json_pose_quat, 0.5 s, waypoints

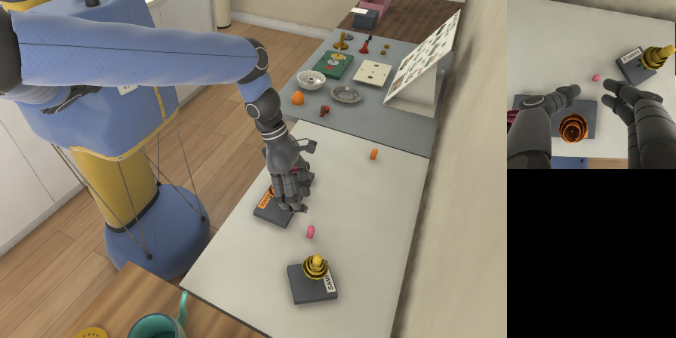R 803 -172 115, 45 -4 -89, 2 -100 6, 38, tips 0 -31 177, 15 29 178, -15 29 178. Base. Camera 939 -704 749, -32 63 -70, 89 46 0
{"arm": {"position": [0.803, -0.172, 0.115], "rotation": [0.027, 0.972, 0.017, 0.231], "gripper": 0.038, "thumb": [0.000, -0.031, 0.177], "index": [0.015, 0.029, 0.178], "middle": [-0.015, 0.029, 0.178]}, "base": [0.000, 0.000, 0.000]}

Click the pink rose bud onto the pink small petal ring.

{"arm": {"position": [0.834, -0.186, 0.102], "rotation": [-0.002, 0.977, 0.028, 0.214], "index": [0.015, 0.030, 0.178], "middle": [-0.015, 0.030, 0.178]}}
